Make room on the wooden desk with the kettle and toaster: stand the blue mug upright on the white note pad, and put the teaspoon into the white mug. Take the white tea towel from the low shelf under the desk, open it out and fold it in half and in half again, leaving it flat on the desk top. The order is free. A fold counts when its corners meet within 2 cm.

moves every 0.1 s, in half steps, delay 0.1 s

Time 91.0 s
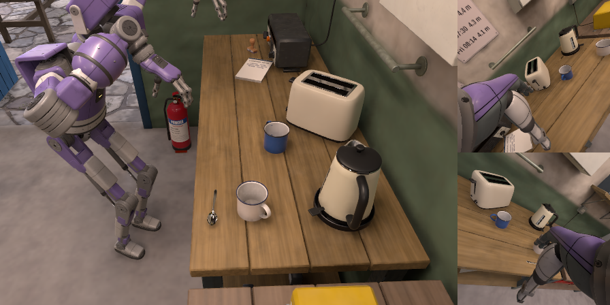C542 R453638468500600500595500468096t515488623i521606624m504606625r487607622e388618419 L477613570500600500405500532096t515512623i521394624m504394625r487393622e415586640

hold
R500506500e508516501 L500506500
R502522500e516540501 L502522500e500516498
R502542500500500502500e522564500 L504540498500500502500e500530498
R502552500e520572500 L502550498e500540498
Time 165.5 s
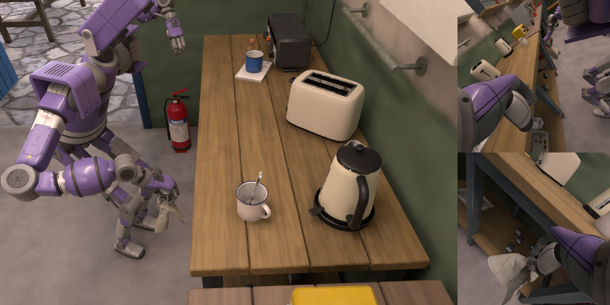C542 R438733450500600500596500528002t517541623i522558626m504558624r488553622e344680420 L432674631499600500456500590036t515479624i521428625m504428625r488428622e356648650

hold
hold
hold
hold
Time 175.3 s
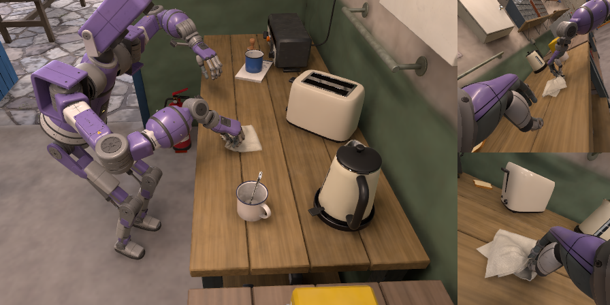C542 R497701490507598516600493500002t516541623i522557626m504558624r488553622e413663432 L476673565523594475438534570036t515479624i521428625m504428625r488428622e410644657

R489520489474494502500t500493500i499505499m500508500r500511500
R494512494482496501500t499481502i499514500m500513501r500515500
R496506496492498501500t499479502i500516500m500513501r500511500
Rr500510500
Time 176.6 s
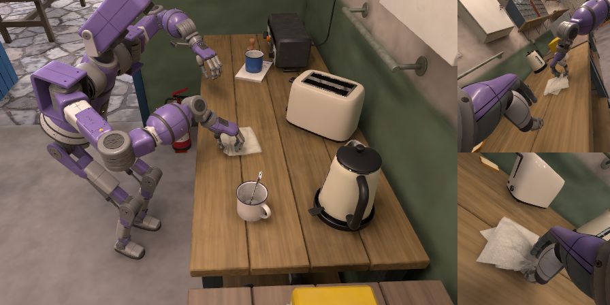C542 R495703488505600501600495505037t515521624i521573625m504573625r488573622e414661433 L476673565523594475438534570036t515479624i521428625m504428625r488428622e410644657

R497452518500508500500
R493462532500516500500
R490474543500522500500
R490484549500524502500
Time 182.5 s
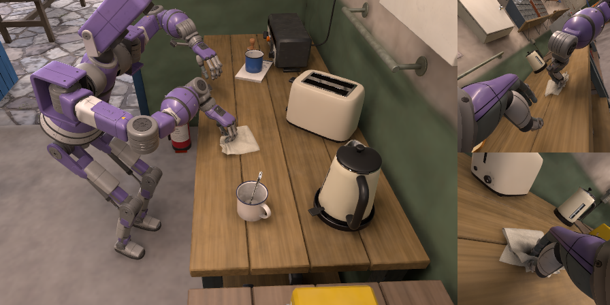C542 R493706505506600497589494454000t516543621i520559624m504559624r488557622e429662453 L476673565523594475438534570036t515479624i521428625m504428625r488428622e410645657

Rt501511496m501495499r500498500
Ri500490497
hold
Rr500499500
Rt501512495m500495498r500499500
R500500500i499489496
Rr500499500
R500498502
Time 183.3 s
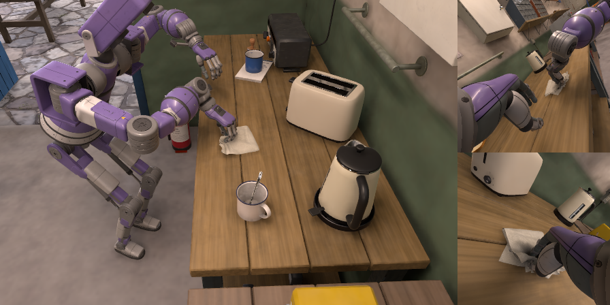C542 R493706505505600497589494454000t517543622i521558625m504558624r488555622e429662453 L476673565523594475438534570036t515479624i521428625m504428625r488428622e410645657

R500492500
R502482498
R506474494t501513495
R513472491
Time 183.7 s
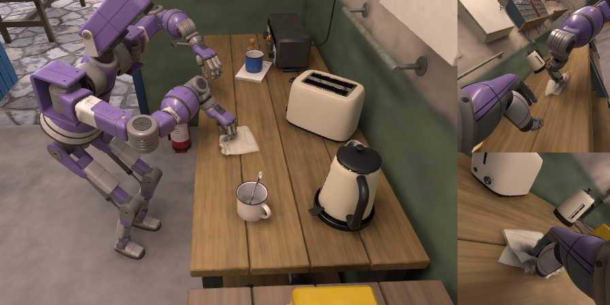C542 R493704505505600497589494454000t517543622i521558625m504558624r488554622e430661453 L476673565523594475438534570036t515479624i521428625m504428625r488428622e410645657

R517472487
R515474487m500495498
R513480489r500499500
R506488494
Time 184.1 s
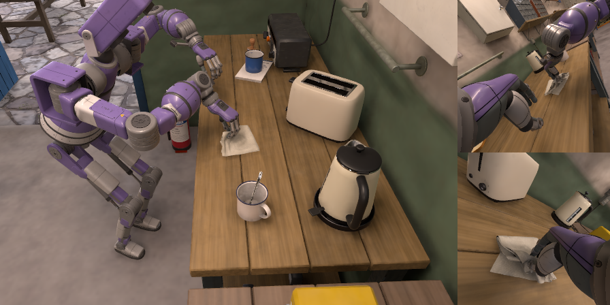C542 R496699503505600497589494454000t517543622i521558625m504558624r488554622e430658453 L476673565523594475438534570036t515479624i521428625m504428625r488428622e410645657

hold
hold
hold
R502498496500496500500
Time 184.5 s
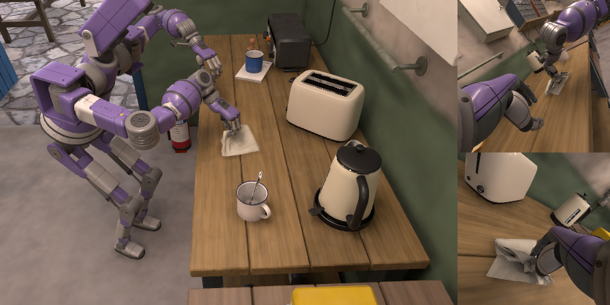C542 R497697502505600497589494454000t517543622i521558625m504558624r488554622e430658453 L476673565523594475438534570036t515479624i521428625m504428625r488428622e410645657

R503494490500488500500
R503486482500478500500
R506480478502470500500
R506476474502464500500e475482458
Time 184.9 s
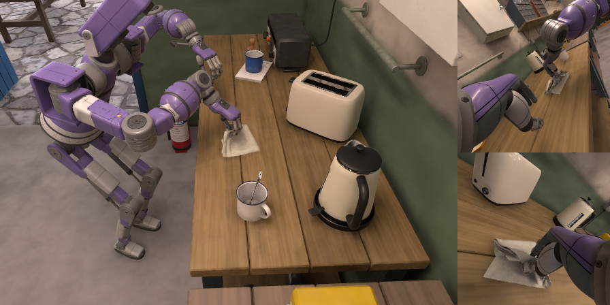C542 R498695500505600497593494464000t517543622i521558625m504558624r488553622e428657450 L476673565523594475438534570036t515479624i521428625m504428625r488428622e410645657

R506476472500462500500
R506480472500462500500
R506486472502462500500
R506492472502462500500
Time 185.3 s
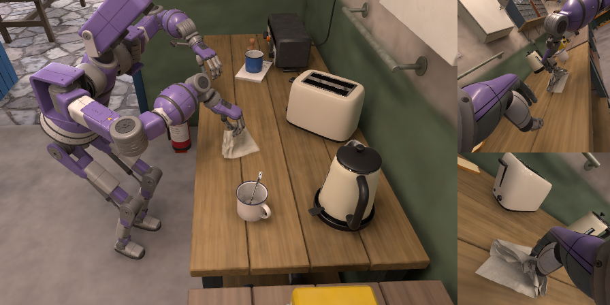C542 R499690494505600500600495494000t517543622i521558625m504558624r488553622e421654440 L476673565523594475438534570036t515479624i521428625m504428625r488428622e410645657

R506492472500462500500
R506492474500462500500
R504494476500466500500
R504496480500474500500
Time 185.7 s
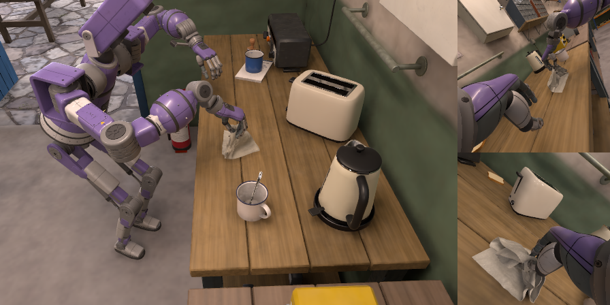C542 R500689488505600501598495520000t517543622i521559625m504558624r488553622e417655435 L476673565523594475438534570036t515479624i521428625m504428625r488428622e410645657

R503496488500482500500
hold
hold
hold
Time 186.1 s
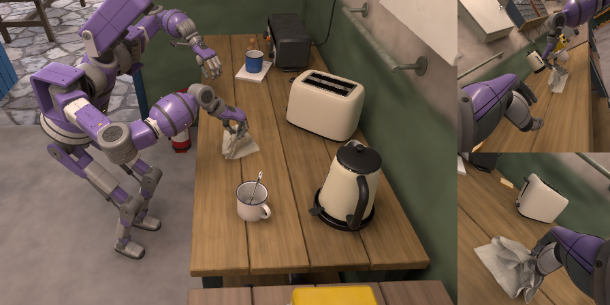C542 R501688487505600502596495528000t517543622i521559625m504558624r488553622e416655434 L476673565523594475438534570036t515479624i521428625m504428625r488428622e410645657

hold
R500500500 Lt500501501i500498501
Lt500508502i499490502m500508496r500505498
Lt500519502i497480502m501522479r501522485
Lt500526499i495472498m502528459r502532464
Lt500522498m502520459r502527455
Lt500517497i497486497r501510462
